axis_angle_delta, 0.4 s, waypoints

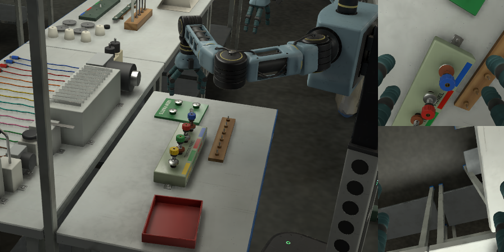R 425 -205 285, 0 0 -100, 0 100 0, 112, tips 19 -66 131, 19 66 131, -19 66 131, -19 -66 131. L 480 255 172, 1 0 -100, -74 -67 0, 88, tips 19 52 131, 19 -53 131, -19 -53 131, -19 53 131. Base. Camera -331 1830 981, 40 -79 -47, -88 -48 6

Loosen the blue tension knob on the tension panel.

right position: 0.0 0.0 0.0; rotation: -0.52 -0.84 -0.13 0.1
left position: -3.1 4.9 -3.3; rotation: 0.01 0.01 -1.00 54.9; gripper: 5.5; thumb: 0.0 -1.8 0.0; index: 0.0 1.7 0.0; middle: 0.0 1.7 0.0; ring: 0.0 -1.7 0.0
base: 0.0 0.0 0.0
